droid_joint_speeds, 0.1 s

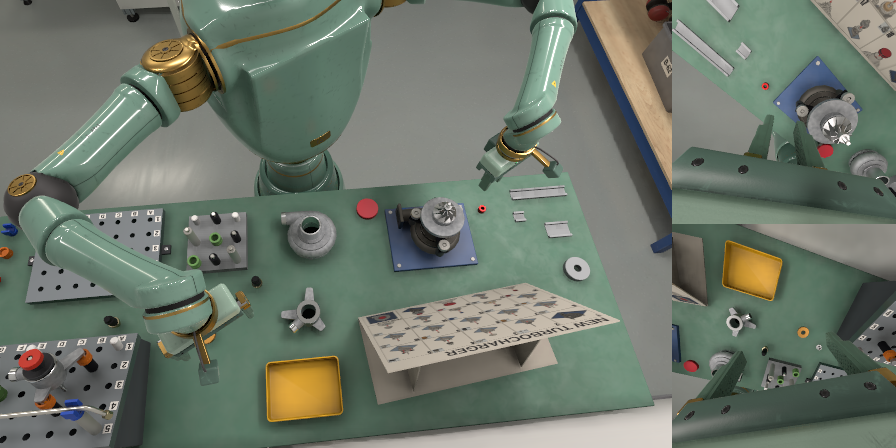R joints 107 69 -90 95 138 -124 70, 462 -421 285, 0 0 -100, 0 -100 0, 110. L joints 106 43 -105 98 126 -97 85, 493 217 203, 0 0 -100, 1 -100 0, 29. Torso joints 357. Base. Camera 683 -344 1014, -33 25 -91, 58 81 1

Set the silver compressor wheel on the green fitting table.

[0.00, 0.00, 0.00, 0.01, 0.00, 0.00, 0.01, 0.00, 0.15, -0.48, 0.02, -0.02, 0.20, -0.01, 0.43, 0.74, 0.000, 0.000, 0.000, 0.00]
